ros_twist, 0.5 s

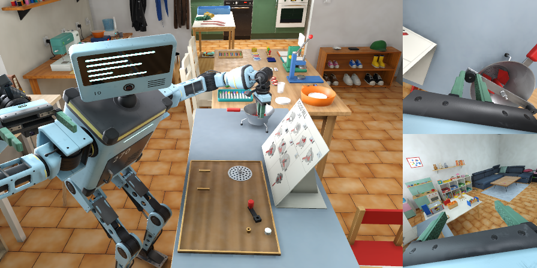R 340 -418 492, 98 -13 -17, -12 -99 9, 110. L 441 604 120, 0 0 -100, -72 70 0, 23. Base. Camera 941 -700 823, -48 71 -51, 84 54 -3

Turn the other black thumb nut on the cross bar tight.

right_twist: {linear: {x: 0.000, y: 0.000, z: 0.000}, angular: {x: 0.00, y: 0.00, z: 0.00}}
right_gripper: {position: 0.110}
left_twist: {linear: {x: -0.001, y: 0.000, z: 0.000}, angular: {x: 0.00, y: 0.00, z: -0.42}}
left_gripper: {position: 0.034}
cmd_vel: {linear: {x: 0.000, y: 0.000}, angular: {z: 0.000}}
